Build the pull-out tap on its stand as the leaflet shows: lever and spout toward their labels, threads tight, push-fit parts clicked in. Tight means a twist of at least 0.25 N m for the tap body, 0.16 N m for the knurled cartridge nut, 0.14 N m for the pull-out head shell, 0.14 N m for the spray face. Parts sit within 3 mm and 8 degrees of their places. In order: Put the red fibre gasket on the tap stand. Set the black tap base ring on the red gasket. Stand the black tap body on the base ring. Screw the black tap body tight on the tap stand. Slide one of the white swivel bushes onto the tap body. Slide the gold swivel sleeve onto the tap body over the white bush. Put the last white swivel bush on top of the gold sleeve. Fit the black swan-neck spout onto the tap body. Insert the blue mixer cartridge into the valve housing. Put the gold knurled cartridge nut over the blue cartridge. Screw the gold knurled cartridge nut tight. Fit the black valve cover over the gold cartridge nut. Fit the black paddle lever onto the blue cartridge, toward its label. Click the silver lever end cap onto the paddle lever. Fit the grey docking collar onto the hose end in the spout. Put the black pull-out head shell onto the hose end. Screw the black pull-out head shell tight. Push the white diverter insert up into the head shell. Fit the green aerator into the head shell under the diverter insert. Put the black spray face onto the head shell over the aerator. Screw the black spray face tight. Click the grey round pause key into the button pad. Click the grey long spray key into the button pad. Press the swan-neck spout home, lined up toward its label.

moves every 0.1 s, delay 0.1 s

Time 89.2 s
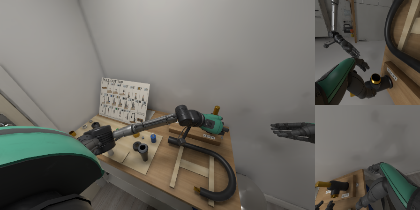C536 R621589324423550539561540568096t515488623i521606624m504606625r487607622l472604602e607573213 L562597340542565564416501554062t515492625i523415625m507414626r490460566l478461559e442584310 E532531

hold
hold
hold
L489498499496495501500
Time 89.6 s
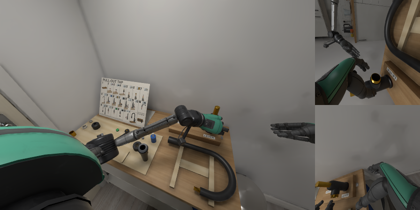C536 R621589324423550539561540568096t515488623i521606624m504606625r487607622l472604602e607573213 L562597341542565564416501554062t515492625i523415625m507414626r490460566l478461559e444587308 E532531

L478497499492490502500
L469498502488485504500
L463500506486483505500
L456501509483480505500
